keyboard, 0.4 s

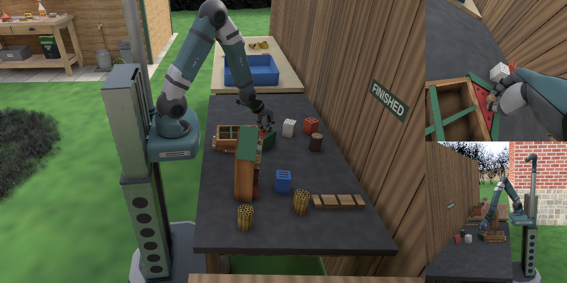R 228 688 1144, 3 100 -3, 86 -1 50, 10, tips 15 34 124, 22 62 126, 4 54 125. Base. Camera 1599, -2 55 83, 100 3 0

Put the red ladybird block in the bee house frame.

> f1 z11 thumb -1 -15 2 index 1 15 2 middle 0 9 1
